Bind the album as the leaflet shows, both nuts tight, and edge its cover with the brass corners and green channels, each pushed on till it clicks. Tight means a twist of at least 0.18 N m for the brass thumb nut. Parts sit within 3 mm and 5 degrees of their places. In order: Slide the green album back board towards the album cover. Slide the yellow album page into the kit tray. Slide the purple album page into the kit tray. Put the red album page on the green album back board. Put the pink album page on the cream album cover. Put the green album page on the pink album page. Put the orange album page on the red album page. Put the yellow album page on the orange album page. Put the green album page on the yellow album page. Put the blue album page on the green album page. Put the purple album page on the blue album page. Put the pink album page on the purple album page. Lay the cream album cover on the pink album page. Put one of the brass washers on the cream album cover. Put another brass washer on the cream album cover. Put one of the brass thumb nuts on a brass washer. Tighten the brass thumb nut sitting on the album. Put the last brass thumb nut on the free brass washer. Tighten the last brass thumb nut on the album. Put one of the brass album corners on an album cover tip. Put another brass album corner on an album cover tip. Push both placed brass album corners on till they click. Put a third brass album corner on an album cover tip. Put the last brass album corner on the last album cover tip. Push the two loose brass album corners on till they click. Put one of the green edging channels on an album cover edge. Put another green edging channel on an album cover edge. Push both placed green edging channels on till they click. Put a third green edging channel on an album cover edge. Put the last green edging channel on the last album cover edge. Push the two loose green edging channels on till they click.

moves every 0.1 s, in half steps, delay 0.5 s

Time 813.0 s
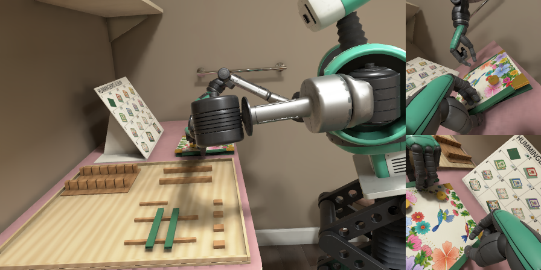C515 R495577585495600500405495469004t515533624i516561626m507543574r490541566l479539560e594563576 L495587536497591542506542410022t515472624i524435625m506435626r490461563l478460557e505530412

R510510522501524496500 L507498504500508500500e503522503
Lr500500501e501508503
L502500501
R501500498500500500500
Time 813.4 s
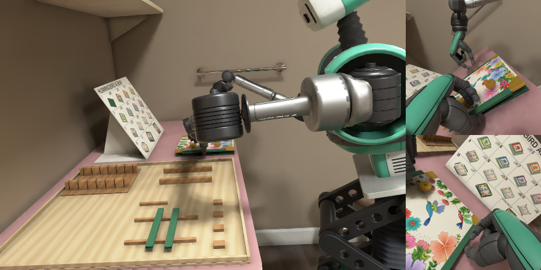C515 R498580591498600500400498494004t515533624i516561626m507543574r490541566l479539560e599564576 L497587538501591542497542409022t515472624i524435625m506435626r490460565l478460559e506536414

hold
hold
hold
hold
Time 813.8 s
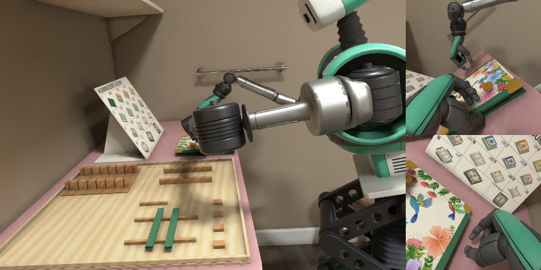C515 R500581595500600500400500508004t515533624i516561626m507543574r490541566l479539560e600564577 L498587539503591542493542410022t515472624i524435625m506435626r490460566l479461560e506538414

hold
R501518496500502500500
R502532494
R501530490
R500514487
R499504489
hold
